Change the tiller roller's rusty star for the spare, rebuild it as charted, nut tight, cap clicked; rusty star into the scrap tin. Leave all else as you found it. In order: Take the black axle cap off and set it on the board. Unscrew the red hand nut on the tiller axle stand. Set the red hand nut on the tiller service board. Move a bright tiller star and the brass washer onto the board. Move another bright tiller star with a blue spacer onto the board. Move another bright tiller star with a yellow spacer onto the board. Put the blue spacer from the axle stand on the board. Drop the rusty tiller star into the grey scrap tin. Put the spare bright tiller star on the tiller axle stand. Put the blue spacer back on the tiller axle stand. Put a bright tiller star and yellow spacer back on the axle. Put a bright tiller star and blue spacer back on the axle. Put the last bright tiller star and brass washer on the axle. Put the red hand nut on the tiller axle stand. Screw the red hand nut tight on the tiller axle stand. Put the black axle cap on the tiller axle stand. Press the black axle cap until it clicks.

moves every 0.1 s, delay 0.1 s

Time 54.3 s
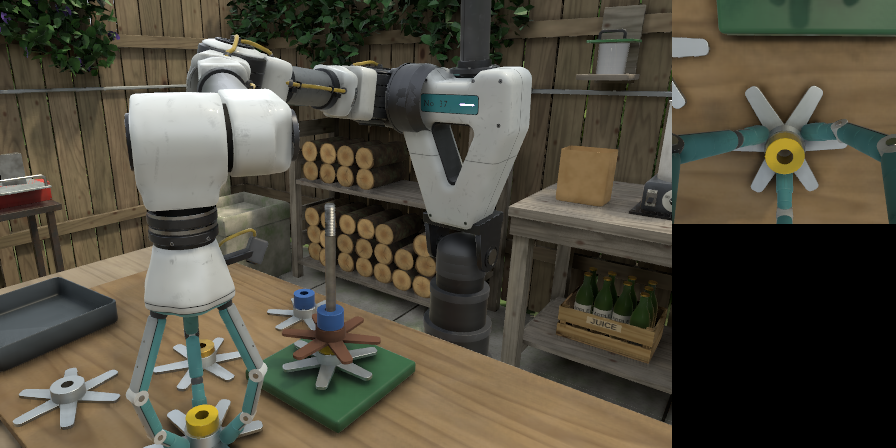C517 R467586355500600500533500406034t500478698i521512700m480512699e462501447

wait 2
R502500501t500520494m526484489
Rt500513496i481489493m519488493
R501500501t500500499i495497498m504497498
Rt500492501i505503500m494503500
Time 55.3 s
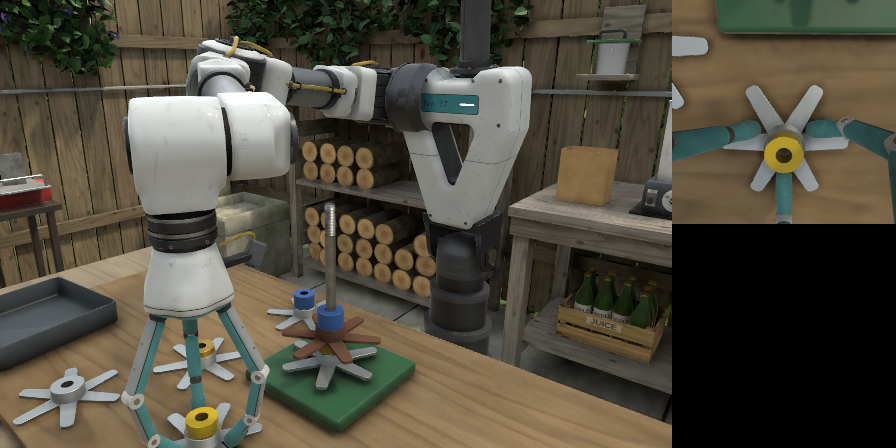C517 R467587355500600500533500406050t500468699i527515699m473515699e462502447

R504451503t500501500i499500500
R507440505e504469505
R509435507e506466504
R511434508e507467505
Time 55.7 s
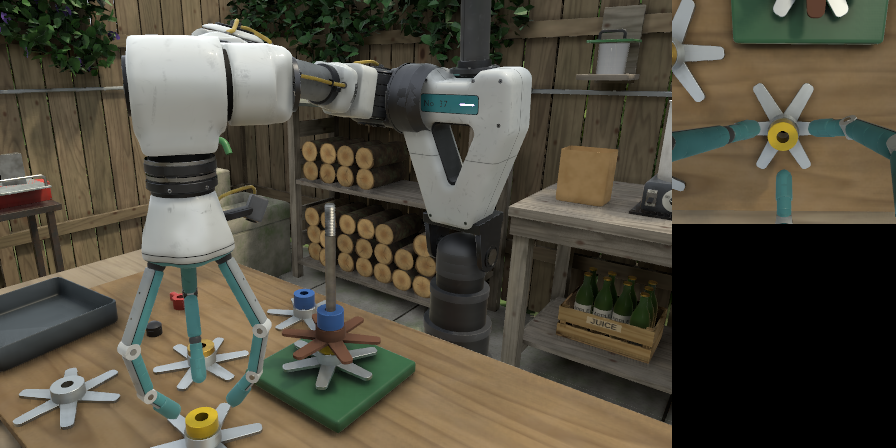C517 R468572356500600500533500406050t500469699i527516700m473516699e462495448

R512434509e508470504
R512434510e510468505
R516437513
R522441518
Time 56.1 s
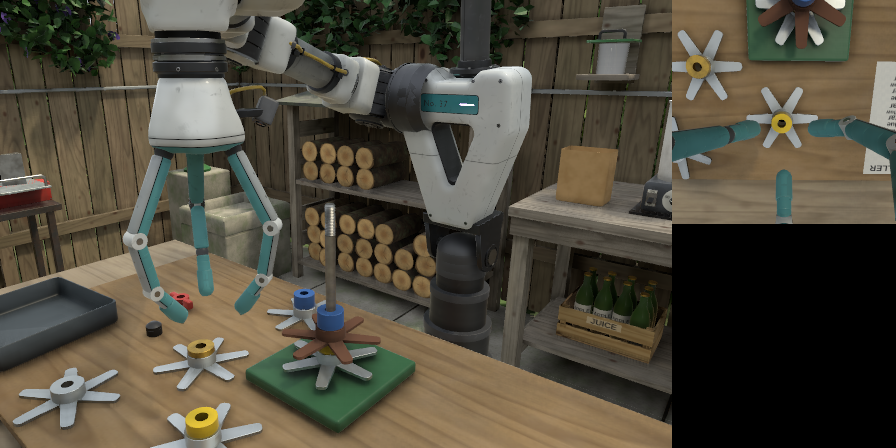C517 R471549359500600500533500406050t500469699i527516700m473516699e464482451

R531453526
R540465534e494474522
R546481540e490478524
R549493542e489482524
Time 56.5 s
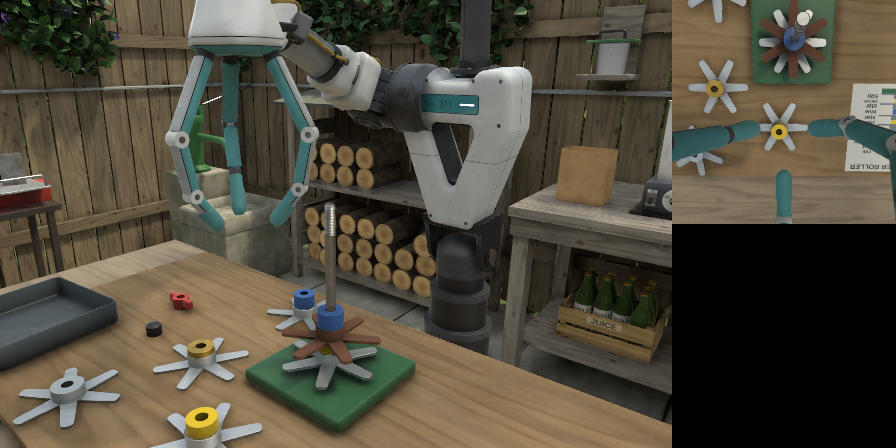C517 R481531367500600499533500406050t500469699i527516700m473516699e464471457

R545500538e491488518
R537501531e494491514
R524501519
hold
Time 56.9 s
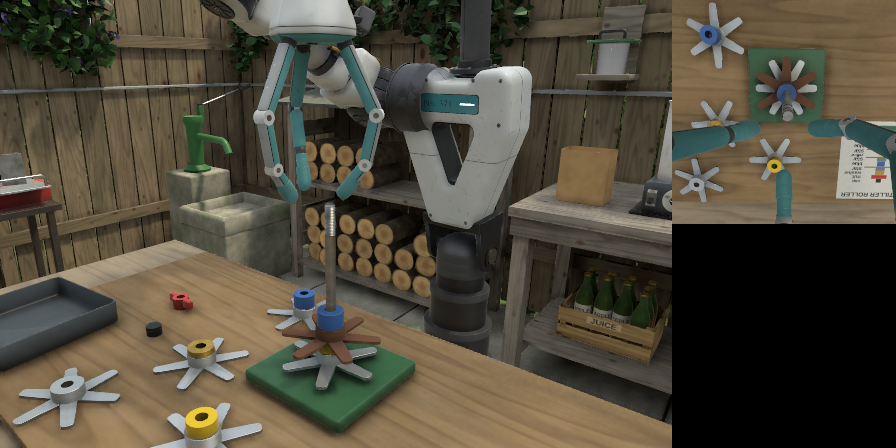C517 R495529380499600499533500406050t500469699i527516700m473516699e461465465

R504500502
hold
hold
R502512500
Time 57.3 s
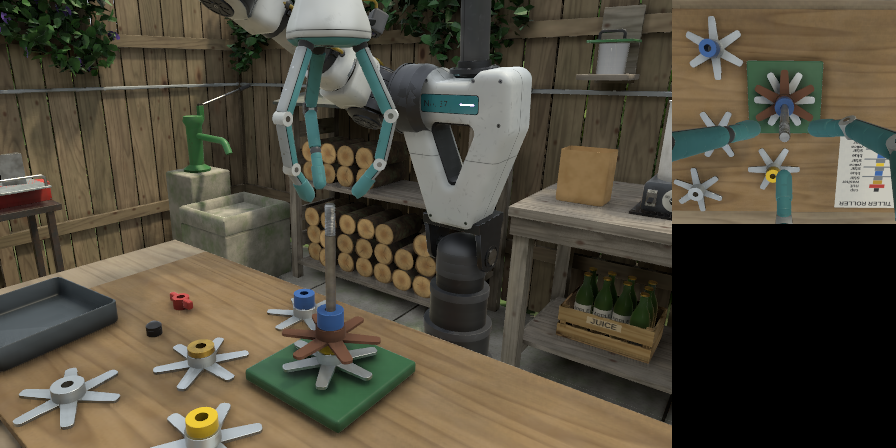C517 R499530383500600500533500406050t500469699i527516700m473516699e461464466

R502527500
R501545500
R501554500e489523494
R501559500e490524493
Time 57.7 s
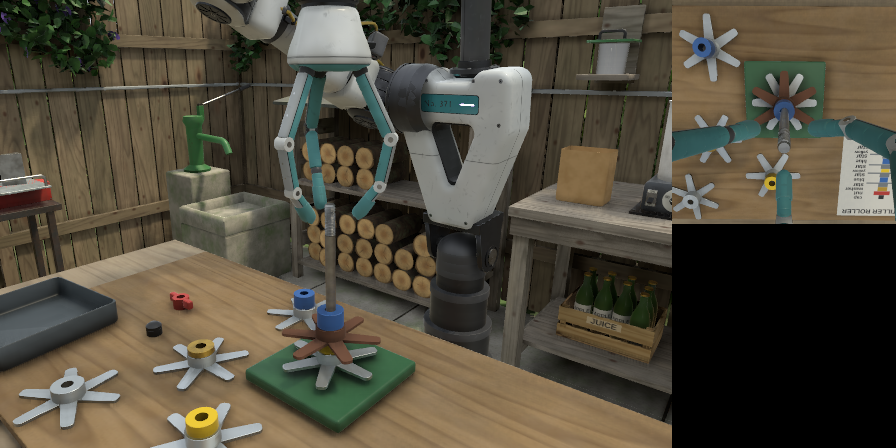C517 R499538383500600500533500406050t500469699i527516700m473516699e458468465

R502559500e490525494
R502553500e491525494
R501544500e493521495
R501532501
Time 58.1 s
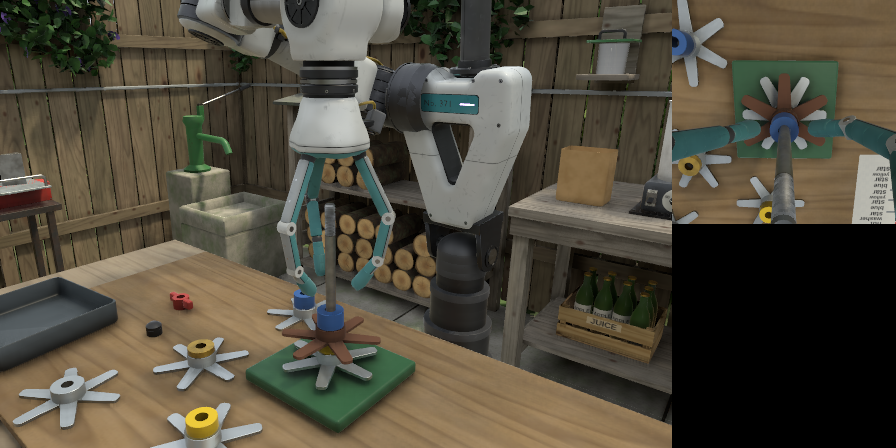C517 R499559383500600500533500406050t500469699i527516700m473516699e455477463

R502520501
R502510501
hold
hold
